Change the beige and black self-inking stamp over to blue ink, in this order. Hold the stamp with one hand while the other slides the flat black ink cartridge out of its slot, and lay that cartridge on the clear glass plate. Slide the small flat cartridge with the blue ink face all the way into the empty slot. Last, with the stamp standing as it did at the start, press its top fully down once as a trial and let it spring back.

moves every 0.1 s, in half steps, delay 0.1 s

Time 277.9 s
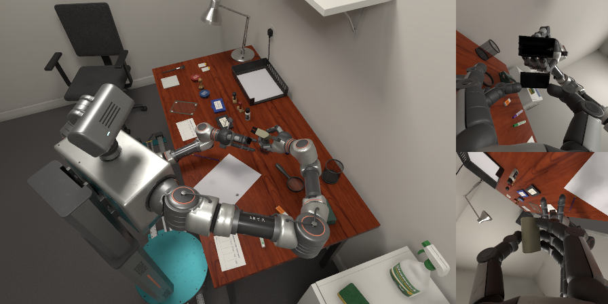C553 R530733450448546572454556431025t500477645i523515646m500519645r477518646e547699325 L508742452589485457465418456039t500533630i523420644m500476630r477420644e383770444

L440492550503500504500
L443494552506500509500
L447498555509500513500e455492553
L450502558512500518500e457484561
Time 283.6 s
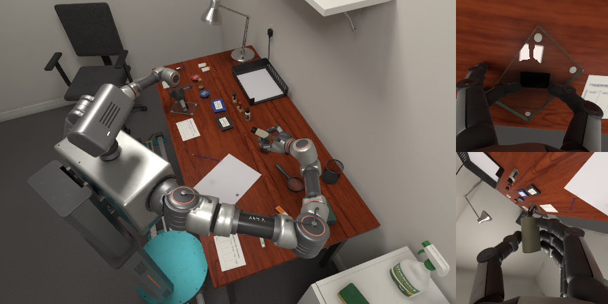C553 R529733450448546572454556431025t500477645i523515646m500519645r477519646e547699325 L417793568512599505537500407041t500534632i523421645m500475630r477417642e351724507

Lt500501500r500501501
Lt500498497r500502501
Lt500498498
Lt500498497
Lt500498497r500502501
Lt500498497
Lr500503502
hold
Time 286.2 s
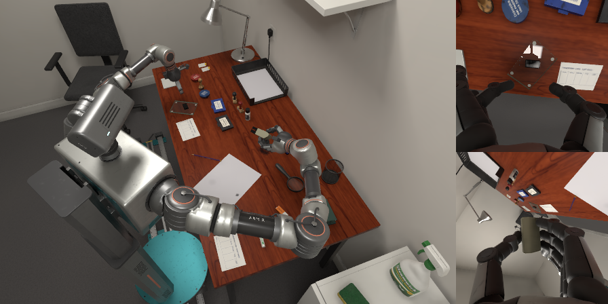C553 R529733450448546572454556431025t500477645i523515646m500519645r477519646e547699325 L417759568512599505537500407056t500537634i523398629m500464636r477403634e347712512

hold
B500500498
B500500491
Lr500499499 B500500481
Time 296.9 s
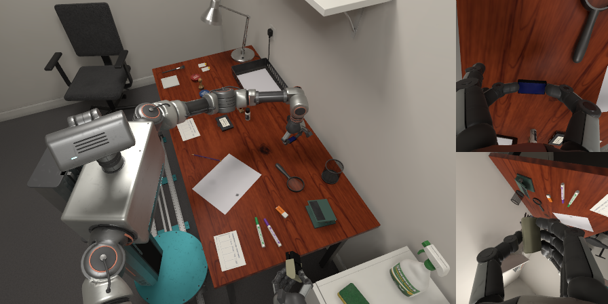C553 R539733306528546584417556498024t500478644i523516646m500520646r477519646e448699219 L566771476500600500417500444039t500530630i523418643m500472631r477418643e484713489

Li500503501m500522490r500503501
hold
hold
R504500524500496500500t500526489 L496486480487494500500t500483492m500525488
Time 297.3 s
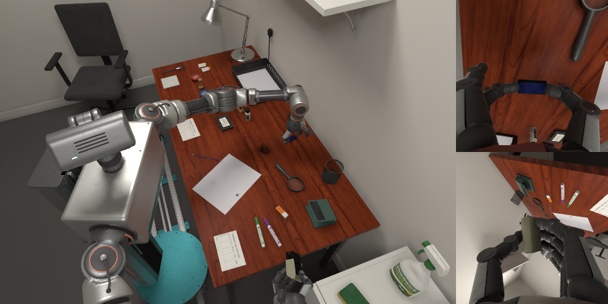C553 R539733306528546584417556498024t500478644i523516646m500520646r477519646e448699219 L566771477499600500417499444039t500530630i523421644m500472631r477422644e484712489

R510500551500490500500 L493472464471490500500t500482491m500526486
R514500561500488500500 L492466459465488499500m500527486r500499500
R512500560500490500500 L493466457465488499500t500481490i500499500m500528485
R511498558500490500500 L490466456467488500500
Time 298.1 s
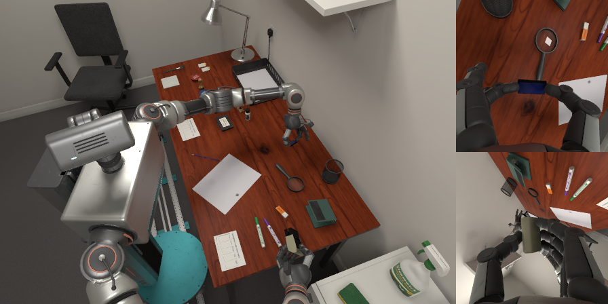C553 R543733327516546588418556486025t500477644i523516646m500520646r477519646e464702230 L563758459503591459427475437039t500529630i523421644m500472631r477421645e479717492

R511498558501490498500 L490468456465488499500
R511498558500490500500e543498540 L490468456467488500500e480534500
R513500559500488500500e542496542 L490468456467488500500
R513502559500488500500 L492468455465488499500
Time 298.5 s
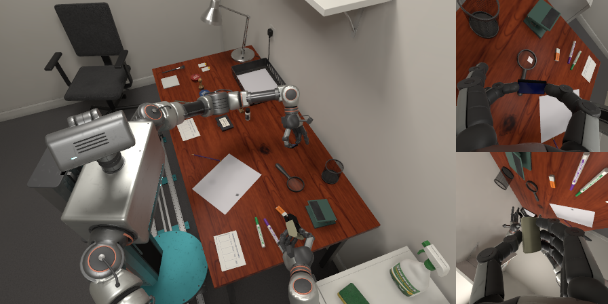C553 R545733340509545589420556479025t500477644i523516646m500520646r477519646e473703238 L561750449509578439433459438039t500529630i523422645m500472631r477422645e475723493

R512498560500490500500 L492468455465488499500
R510498560500490500500 L490468456465488499500
R511500558500490500500 L490468456465488499500
R512500556500490500500 L491470454465488499500
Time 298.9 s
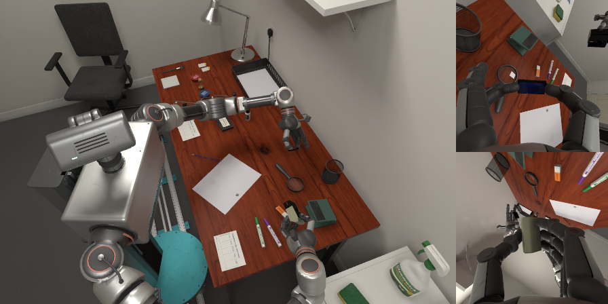C553 R548733353501545589422556472025t500477644i523516646m500520646r477519646e482704248 L559743439516560422438445445039t500529630i523422645m500472631r477422645e471730492

R511500553500490500500 L491470454466488497500
R509500548501492498500 L491470454466488497500
R507500543501494498500 L491468454465488499500
R507500536500494500500 L491468454465488499500
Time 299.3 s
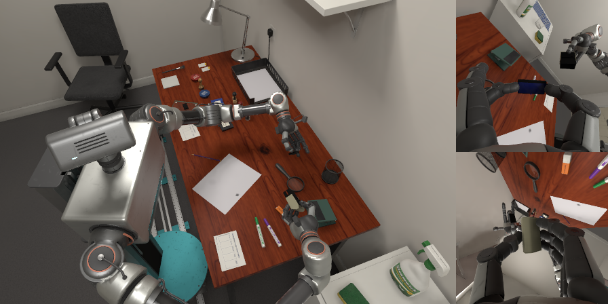C553 R550733365495545589425557467025t500477644i523516646m500520646r477519646e489705259 L557736429524539411442432455039t500529630i523422645m500472631r477422645e465739489

R507500532500494500500 L491470452467488500500
R505500527500496500500 L491472452467488500500
R503500521500496500500 L491474452470490499500
R502498514 L493480448474492499500e485544451
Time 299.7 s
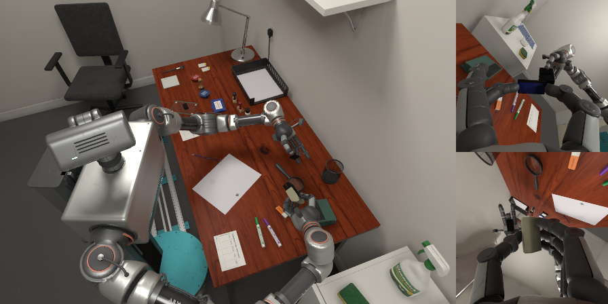C553 R551733372491545589426557464025t500477644i523516646m500520646r477519646e492705267 L556728419532516407445423468039t500529630i523422645m500472631r477422645e460749483

R502498510 L497486444478492499500
R502500505 L501494441485494500500
R501500503500498500500 L504500440489496499500
R500500500 L504506438
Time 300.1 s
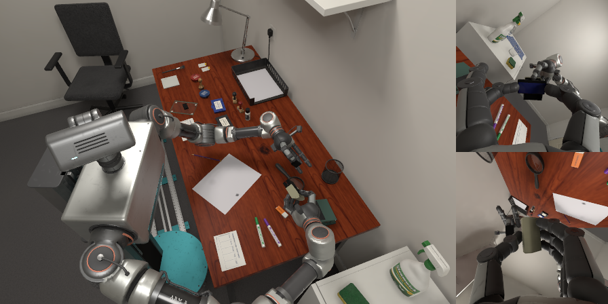C553 R552733375490545589427557463025t500477644i523516646m500520646r477519646e494705269 L555725407537501407447418477039t500529630i523422645m500472631r477422645e458757473

L505512436
L507512437t500480488m500529485r500500501
L507512442
L504508462
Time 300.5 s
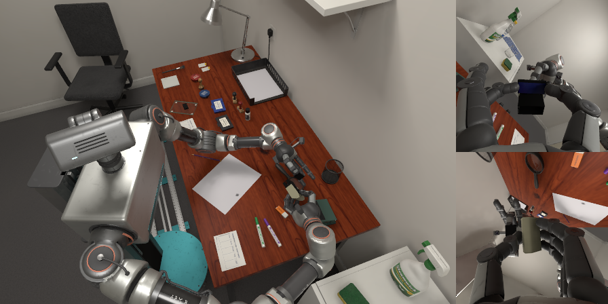C553 R552733375489545589427557462025t500477644i523516646m500520646r477519646e494705270 L556726393538499408447418479039t500529630i523422645m500472631r477422645e460759466

hold
hold
hold
Lt500482490m500531482r500500499
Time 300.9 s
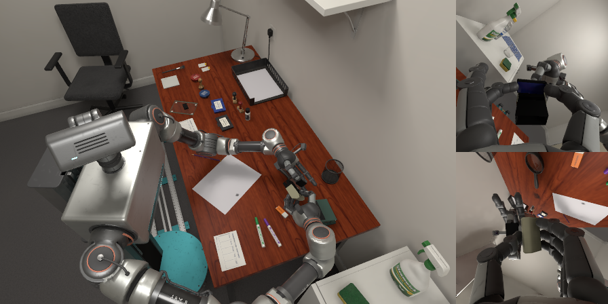C553 R552733375489545589427557462025t500477644i523516646m500520646r477519646e494705270 L557727388538499408447418479039t500528629i523422645m500471632r477422645e461760463

hold
L498500499503502503500
L495500496507504508500
L494500495510508511500
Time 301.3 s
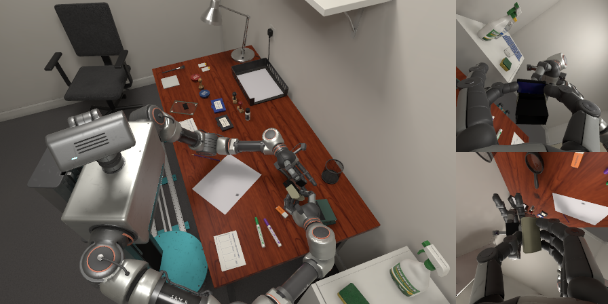C553 R552733375489545589427557462025t500477644i523516646m500520646r477519646e494705270 L557728388538500407447418479039t500528629i523422645m500471632r477422645e461759464

L494500495514510513500
L495500496510506511500
hold
L498500499502502501500
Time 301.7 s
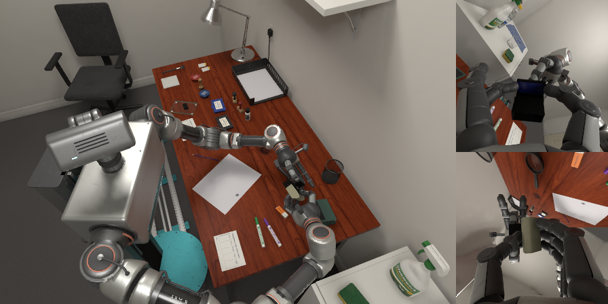C553 R552733375489545589427557462025t500477644i523516646m500520646r477519646e494705270 L556728387533510406453415475039t500528629i523422645m500471632r477422645e465755468

L500500500
hold
hold
L499500497503500499500
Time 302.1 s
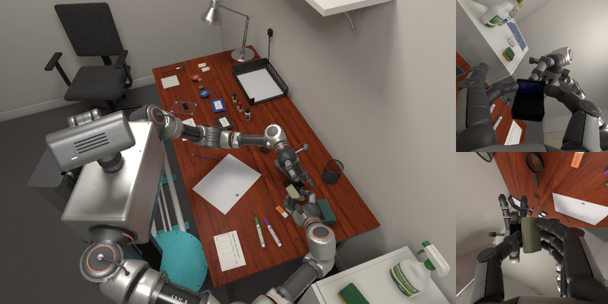C553 R552733375489545589427557462025t500477644i523516646m500520646r477519646e494705270 L555728387532511406454415474039t500528629i523422645m500471632r477422645e465754468

L499500497503500497500
L498500499
L496502498
L496504498
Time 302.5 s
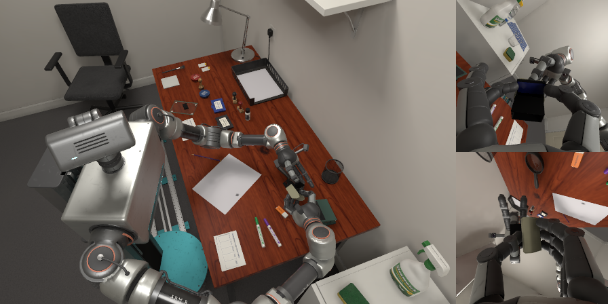C553 R552733375489545589427557462025t500477644i523516646m500520646r477519646e494705270 L555728387532512406452416473039t500528629i523422645m500471632r477422645e466754469

L496504498
L496502498
L496502498
L498504499500498500500
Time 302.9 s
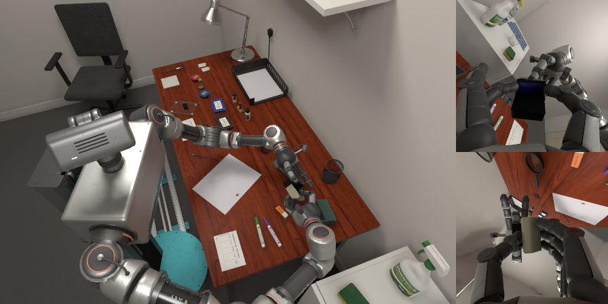C553 R552733375489545589427557462025t500477644i523516646m500520646r477519646e494705270 L554729386532512406452416473039t500528629i523422645m500471632r477422645e465755469

L502504501
L502504501498498499500
L499504502500498496500
L497504501503496488500
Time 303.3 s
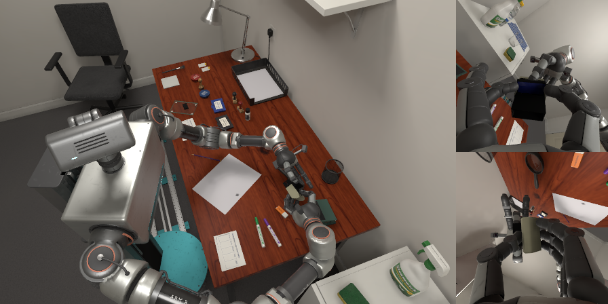C553 R552733375489545589427557462025t500477644i523516646m500520646r477519646e494705270 L554729386533512406453416473039t500528629i523422645m500471632r477422645e464755468

L496502498501496487500
L495502496498494495500
L495502496496494500500
L495502496496494500500
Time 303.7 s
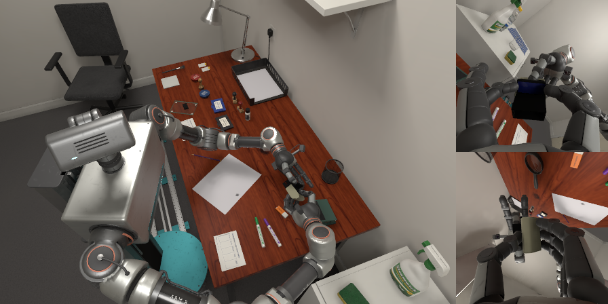C553 R551733375489545588427556462025t500477645i523516646m500520646r477519646e494705270 L554729386537510408448419471039t500528629i523422645m500471632r477422645e462757468

L495502497496496498500
L494504499498496499500
L492504498498496499500
L493506497
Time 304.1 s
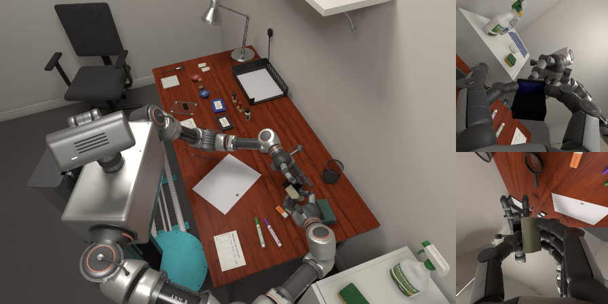C553 R551733375488545588427556461025t500477645i523516646m500520646r477519646e494705270 L553729386540507409449419471039t500528629i523422645m500471632r477422645e459759468

L492506494496498498500t500482492m500531481r500500501
L490508493496496498500
hold
hold
